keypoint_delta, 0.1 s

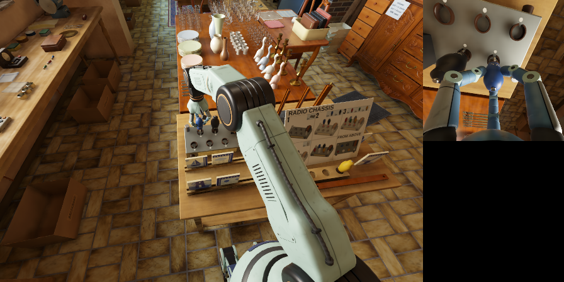R -61 633 577, 1 100 -2, -98 1 17, 30, tips 0 -23 146, 19 11 147, -21 12 146. Base. Camera 769, 0 81 59, 100 0 0

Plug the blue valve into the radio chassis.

R500509500485500503515500497t500512495i485491493m515491493 B500500500
